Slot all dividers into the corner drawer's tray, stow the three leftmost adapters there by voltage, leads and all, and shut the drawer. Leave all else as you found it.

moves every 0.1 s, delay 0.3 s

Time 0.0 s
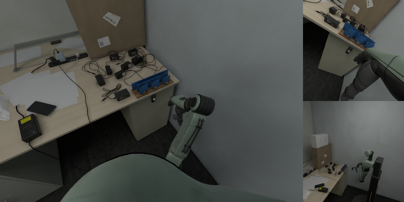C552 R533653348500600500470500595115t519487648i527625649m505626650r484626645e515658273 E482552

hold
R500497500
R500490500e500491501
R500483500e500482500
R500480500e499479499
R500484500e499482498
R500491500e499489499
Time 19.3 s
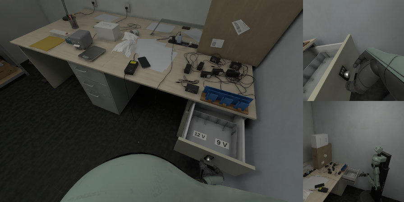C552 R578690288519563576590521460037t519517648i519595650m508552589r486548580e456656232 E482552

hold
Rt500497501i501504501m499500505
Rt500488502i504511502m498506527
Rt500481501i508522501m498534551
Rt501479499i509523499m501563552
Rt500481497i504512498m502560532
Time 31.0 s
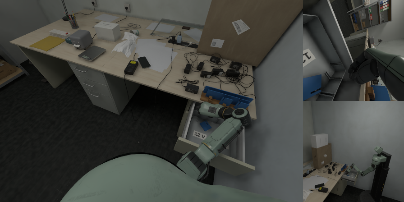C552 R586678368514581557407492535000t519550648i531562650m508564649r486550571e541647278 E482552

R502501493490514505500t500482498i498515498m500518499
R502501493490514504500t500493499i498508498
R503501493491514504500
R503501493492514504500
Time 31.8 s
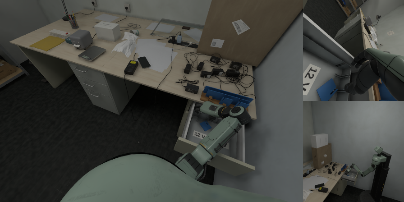C552 R588679362519594529427494568070t519511649i530600650m508600650r487548580e538649276 E482552

R503502494494515503500
R503502494494515503500
R503503495494516503500
R503504496495517503500
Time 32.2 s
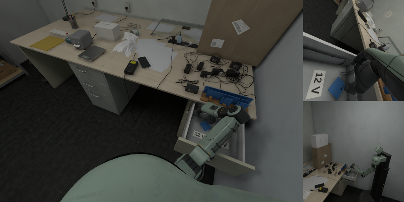C552 R589680358518597515443498582070t519511649i530601650m508601650r487548580e536650276 E482552

R503504496495517502500
R504505496496517502500
R504505497497517502500
R504504497497517502500
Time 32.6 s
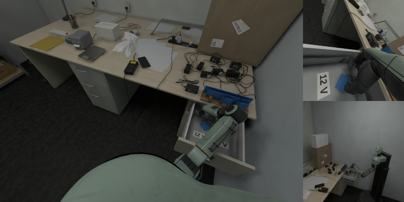C552 R590682355515599502465504594070t519511649i530601650m508601650r487548580e534651275 E482552

R504504498498517501500
R504505497498517501500
R504506496499517501500
R504505497500517500500
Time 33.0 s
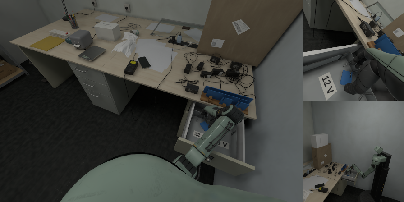C552 R592684353510599492491509599070t519511649i530601650m508601650r487548580e532652275 E482552

R503505497500517500500
R503505498500517500500
R503505499501517500500
R504504500502517500500
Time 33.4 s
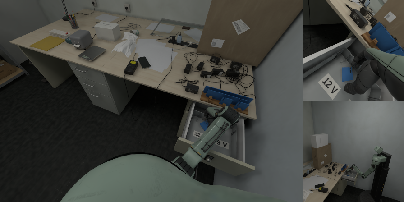C552 R593686352505599488518511598070t519511649i530601650m508601650r487548580e529654274 E482552

R504504500503517499500
R503504500503517499500
R502504501504517499500
R502504501504517498500
